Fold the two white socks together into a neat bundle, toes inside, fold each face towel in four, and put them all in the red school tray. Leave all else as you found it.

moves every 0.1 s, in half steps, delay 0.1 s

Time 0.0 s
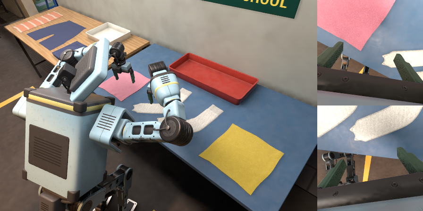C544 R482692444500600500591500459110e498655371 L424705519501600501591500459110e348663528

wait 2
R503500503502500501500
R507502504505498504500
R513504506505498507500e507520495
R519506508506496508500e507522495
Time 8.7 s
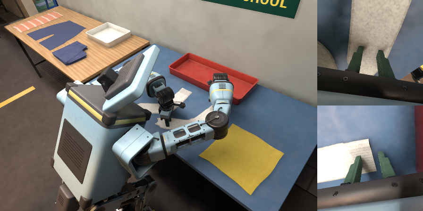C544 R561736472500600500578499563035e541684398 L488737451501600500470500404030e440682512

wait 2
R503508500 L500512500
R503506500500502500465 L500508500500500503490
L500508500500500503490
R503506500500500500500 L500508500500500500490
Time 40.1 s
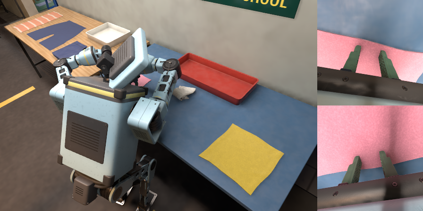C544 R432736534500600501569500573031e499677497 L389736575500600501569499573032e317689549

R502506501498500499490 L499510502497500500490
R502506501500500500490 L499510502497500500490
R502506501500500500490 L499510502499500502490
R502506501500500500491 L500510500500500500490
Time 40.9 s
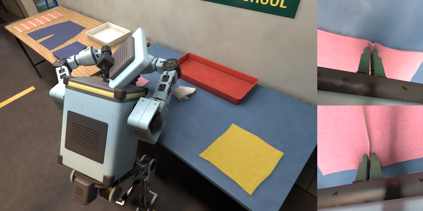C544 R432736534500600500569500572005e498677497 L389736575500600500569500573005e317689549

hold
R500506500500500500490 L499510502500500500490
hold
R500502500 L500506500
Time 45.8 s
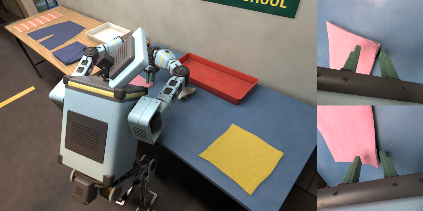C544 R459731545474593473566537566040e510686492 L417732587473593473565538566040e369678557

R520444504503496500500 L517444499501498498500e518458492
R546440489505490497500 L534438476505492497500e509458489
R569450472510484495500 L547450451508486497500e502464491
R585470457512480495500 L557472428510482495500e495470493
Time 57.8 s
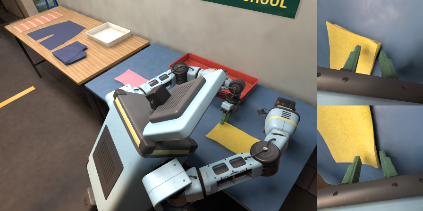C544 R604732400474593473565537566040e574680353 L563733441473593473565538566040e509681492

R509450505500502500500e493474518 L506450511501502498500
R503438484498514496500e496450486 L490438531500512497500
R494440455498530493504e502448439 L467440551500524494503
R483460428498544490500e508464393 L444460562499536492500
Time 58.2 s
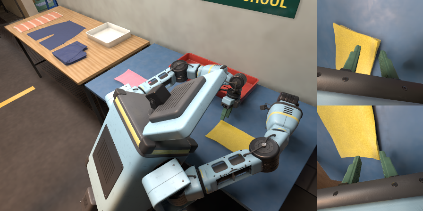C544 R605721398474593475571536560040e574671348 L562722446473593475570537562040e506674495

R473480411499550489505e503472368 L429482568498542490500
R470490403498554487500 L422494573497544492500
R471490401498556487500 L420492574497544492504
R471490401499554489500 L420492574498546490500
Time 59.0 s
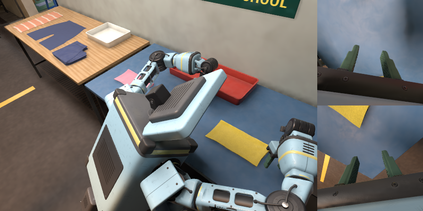C544 R593715357479597493597520488053e564669293 L529716478477597490597524504050e472674522

R473490400496554489500 L422492573497546492500e399494535
R474490401496554489500 L423494571497544492500e400500527
R474490401498554487504e436552418 L425494572498544490504
R474490401498554487500e434558427 L425494572499544492500
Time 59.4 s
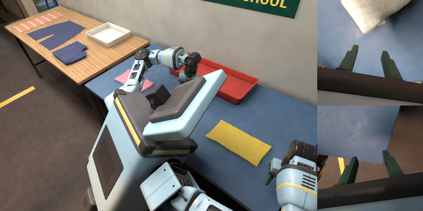C544 R587713335486599499585511449057e550677273 L511715494482598495594516470054e449675529

R474492398496554489500e429550436 L423492571499544492500
R474490401498554487500 L423492571498544490500
R474490404498552487503 L425492572498544490503
R478492418498542490500 L425492572498546490500
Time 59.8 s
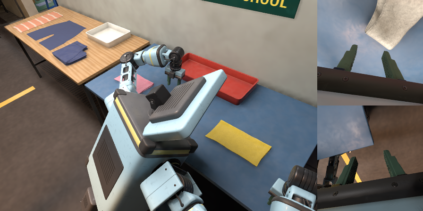C544 R581711313496600501558503418060e533687260 L494713510489599499580508440057e426681529

R484494439498532493500e450510475 L424494570498546490500e447518491
R492496467497518497500 L426494568498544490500e412526474
R499500489497506500500 L422494573498546490503e408522469
Re497498500 L435494560499538492500e433520474
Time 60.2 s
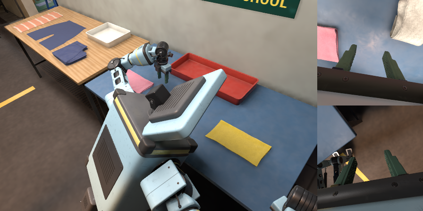C544 R578710302500600500540500408060e527689257 L477712525496600500555502417060e406687524

Re500494500 L456494542500528494500e460518482
Re501496498 L476498524500516497500e481512492
R500500500
hold
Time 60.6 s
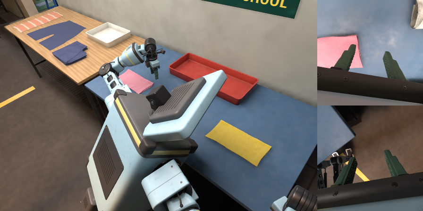C544 R578710302500600500540500408060e527689257 L469711533500600500540500408060e400689521

hold
hold
hold
R502502501
hold
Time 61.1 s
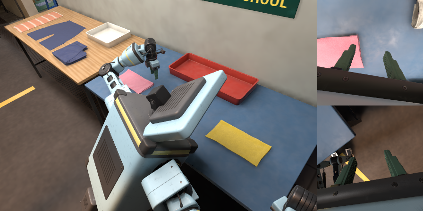C544 R578710302500600500540500408060e527689257 L469711533500600500540500408060e401689521

hold
hold
B501502502
B503506507
B506512515
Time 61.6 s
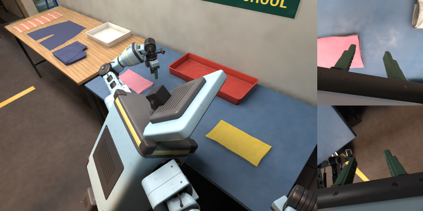C544 R579710304500600500541500409060e528689259 L468711534500600500541500409060e399689522

B510518524
R499498504500500500500 B513524531
B515529537
B516532541
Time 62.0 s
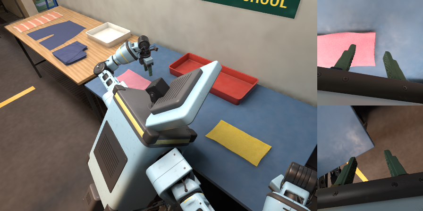C544 R585710328500600500549500413060e539689278 L454711547500600500549500413060e387689528

L499500502 B517534544
B517534544
B516533543
B516531540
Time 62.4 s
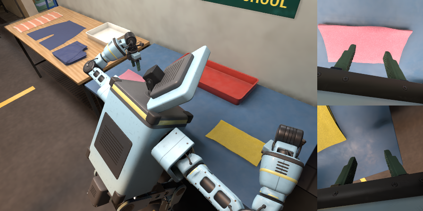C544 R591710364500600500560500420060e552689308 L431711563500600500560500420060e367689536

B514528536
B512523530
B509517523
B506511514
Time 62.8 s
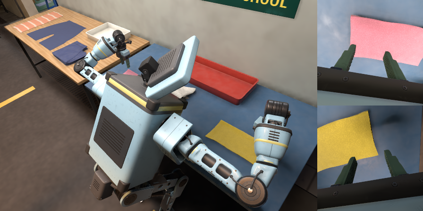C544 R592710390500600500568500426060e558689330 L414711573500600500567500426060e353689539

B502505506
hold
hold
hold
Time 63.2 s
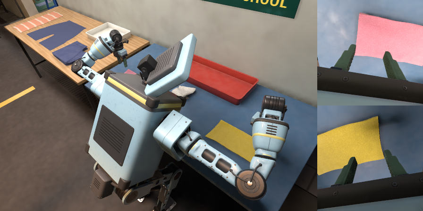C544 R591710392500600500568500427060e559689333 L412711573500600500568500427060e351689540

hold
hold
hold
R503522497 L495522503
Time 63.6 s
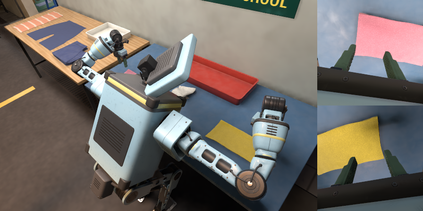C544 R591710393500600500568500427060e559689333 L412711574500600500568500427060e351689540

R505546494500498500500 L491546508500498500500
R507564492500496500500 L487566510
R507574492500496500500 L485574511500498500500
R507566492500496500500 L487566510
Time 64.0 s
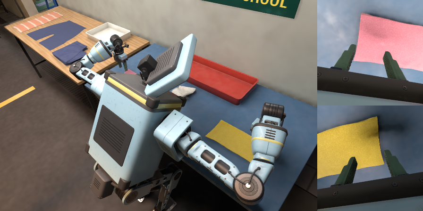C544 R593723391500600500570500428060e555690329 L409724576499600500569500428060e348691535

R504550495 L491550508501498498500
R503538497 L495538503
R501532498 L496532502
R500530500e497506497 L499530502
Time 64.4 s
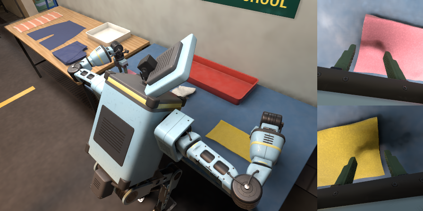C544 R594733391500600500570500429060e553690328 L408733577500600500570500428060e346691533

R500526500e497508495 L500526500
R500514500 L500514500
L500508500
R500506500500498500500
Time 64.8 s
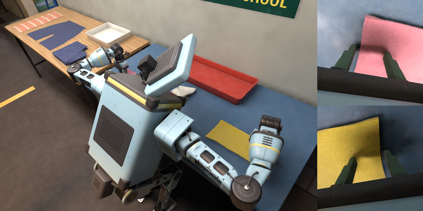C544 R594736391500600500570500429060e552691327 L408736577501600500570500428060e345691532

R500504500500498500460 L500508500499500502460
R500504500500500500460 L500508500500500503460e500506503
R501504498497502500460 L500508500502500501460e499508502
R501504498497502500490 L497508500502498501490
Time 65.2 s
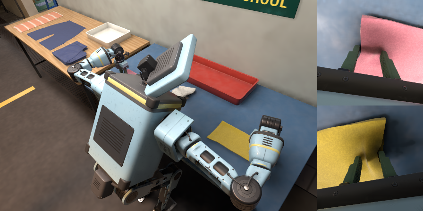C544 R594736391500600501571501429023e552691327 L408736577501600500569499428030e346692533

R500504500498500499490 L496508502500498503490
R500504500498500499493 L498508499500500503490
R500504500500500500490 L500508500500500503490
R500504500499500502493 L499508502500500503490
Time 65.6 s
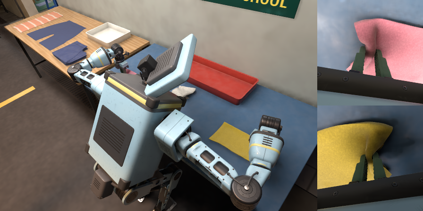C544 R594736391500600501571500429011e552691327 L408736577501600500570499428021e345692533

R500504500499500502495 L499508502500500503490
R500504500498500499493 L499508502502500501491
R500504500498500499495 L498508499500500500493
R498504499500500500495 L498508499499500502493
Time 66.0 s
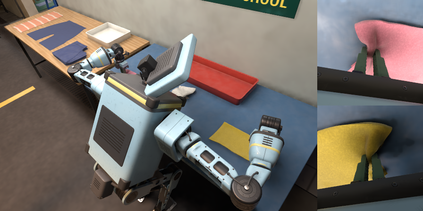C544 R594736391500600500571500429008e552691327 L408736577501600500570500428014e345692532

L500510500499500502493
hold
L500508500500500500494
L500510500500500500494
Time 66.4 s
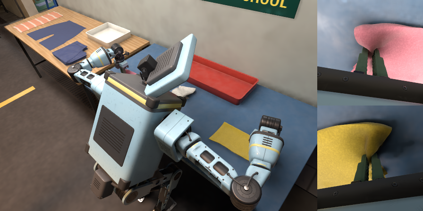C544 R594736391501600501571500430008e552691327 L408736577501600500570500428010e345692533

R499500502 L501506498499500502495
R493478508 L507484492499500502495
R485454514 L513460485500500500495
R480436520 L520440480
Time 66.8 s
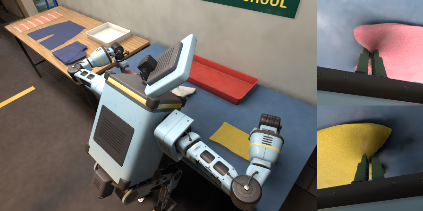C544 R592731392501600500571500430008e553691328 L409732575500600500570500428008e346691533

R475428526499502502500 L526428472
R466434537494502498500 L536432465503500505500
R457446544492500493500 L542444457506500508500
R450456549492500491500 L547456451508500509500
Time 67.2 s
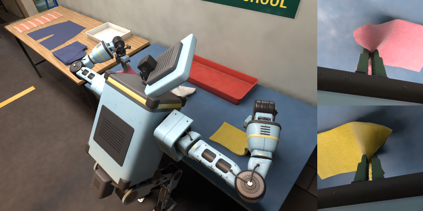C544 R585717400503600497571496429008e560688334 L417717568497600503570504428008e351689539

R450464549492500491500 L547464451508500509500
R463478537494500495500 L536476465506500508500
R479488521496500499500 L523488480505500504500
R487492512497500497500e513490519 L516492485502500501500
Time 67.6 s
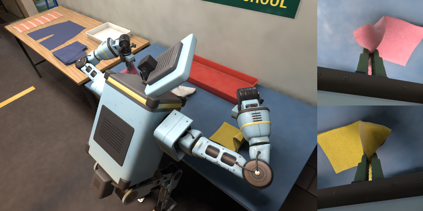C544 R577711408508599492570488430007e567686342 L425712560492599508569512429008e358686546

R487492512497500497500e508480512 L513492485502500501500e508496507
R488492514497500497500e504478511 L510492488503500503500e516496512
R492492509 L507496492e512498508
Le506498502
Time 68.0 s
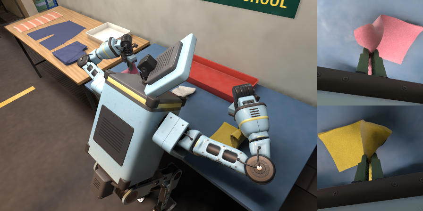C544 R574709410510599490570486430007e569682344 L427710557491599510569514429008e361685548

Le501498498
Le501498498
R500500500 Le501498498
Le503500500
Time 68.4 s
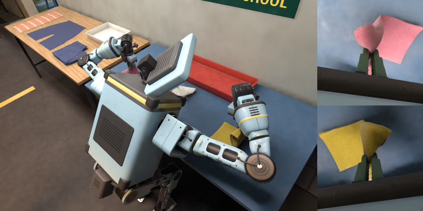C544 R574709410510599490570486430007e569682344 L427710557491599510569514429008e361685548

Le503500500
Le503500500
Le502496501
Le501498498
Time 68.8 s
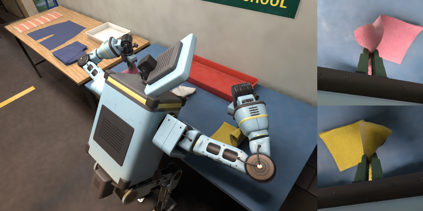C544 R574709410510599490570486430007e569682344 L427710557491599510569514429008e361685548

Le501498498
Le501498498
hold
hold
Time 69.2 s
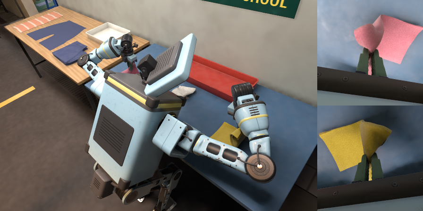C544 R574709410510599490570486430007e569682344 L427710557491599510569514429008e361685548

hold
hold
hold
R500500497
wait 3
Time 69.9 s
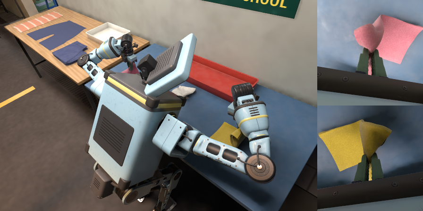C544 R574709410510599490570486430007e568682344 L427710557491599510569513429008e361685548

Le502498501
hold
R491508508497500500500 L509508492502500504500e510492506
R479522519492500501500e506492505 L521522481501502508500e521484515
R471534528489498501500e524486539 L531534474500504513500
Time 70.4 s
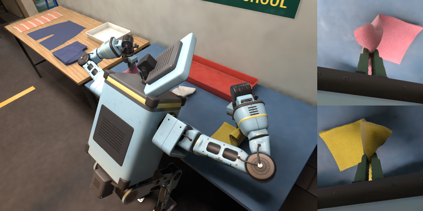C544 R572712412510599487570484430007e570680346 L429712555488599510569516429008e363683550

R464540535486498501500 L537540466500504516500
R467544532486500498500 L534544466503502515500
R472544526487500497500 L526544472504500514500
R475544520487500497500 L521544479505500512500
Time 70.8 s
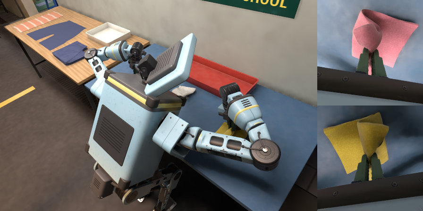C544 R565721418511596476570475433007e576677358 L437722548476596512565525428008e374680557

R479546519487500494500 L518544482507502514500e547488522
R483544517490498494500 L516542482508500512500e547486519
R485536514491498495540 L513536485505500510540
R491522508494500498540 L509524489502500507540
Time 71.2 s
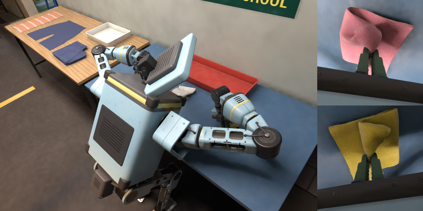C544 R561730422516593467569466436013e581676369 L440731545468593516562534430018e385678561

R496510505497500500537 L504508495502500501532
R500502500
R498500499500500500500 L500500500
hold
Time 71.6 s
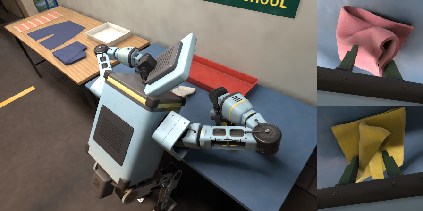C544 R561731422516593466569465436050e581676371 L441732544467593517562535430050e386678561

hold
R500488503506500502500 L501488498497500495500
R499474504513500506500 L504474498494500489500
R498458506519500508500 L507460498490500481500
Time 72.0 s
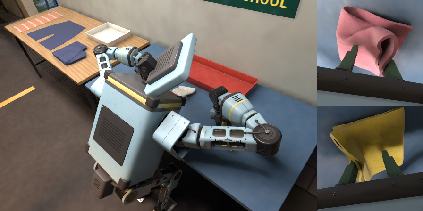C544 R561729423514595471569469435050e580676368 L441729544471595515563531429050e384678560

R499448507525500511524 L508448497487500475523
R507442498528500513500 L498442506485500471500
R517442483529500515535 L483442517485500471536
R521450476524502512500 L476452522487500475500
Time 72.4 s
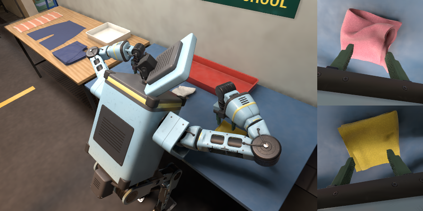C544 R562716422504600491572491431084e574678354 L440717545491600505567509427083e371679554

R521464476516502509500 L476464522492500482500
R514482483509500505500 L484480515495500490500
R505494494
hold
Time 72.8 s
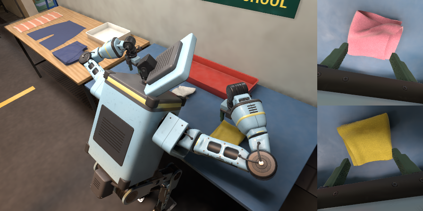C544 R565711418500600500571500430090e570681346 L437712548500600500568500426090e364682550

hold
R500500500 L500520484496496505481
L500540469492494509460
L501550462491494511460
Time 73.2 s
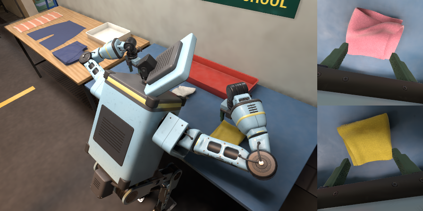C544 R565711419500600500571500430090e570681347 L437716545497600497569500428076e364682551

L501554462489492509460
L502552464489492509470
L501546472491494508500
L500538482
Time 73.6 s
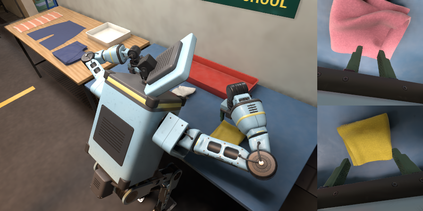C544 R565711419500600500571500430090e570681347 L437728537490599489573500432032e367684552

L499532492499500502500
L500530497
L501528498
L500516500
